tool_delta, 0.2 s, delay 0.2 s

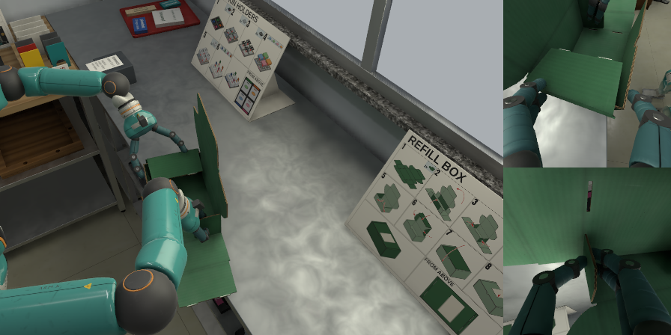R -124 904 663, 29 91 30, -40 -17 90, 0, tips 0 -7 144, 12 9 147, -12 8 147. L -253 863 865, 49 72 -49, -81 17 -56, 120, tips 0 68 145, 12 -67 147, -12 -69 146. Base. Camera 948, 0 72 70, 100 0 0

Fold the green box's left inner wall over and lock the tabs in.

R501498504500501500501t500505498i500495498m500495498 L510503510511498488498t500500500i500500500m500504501
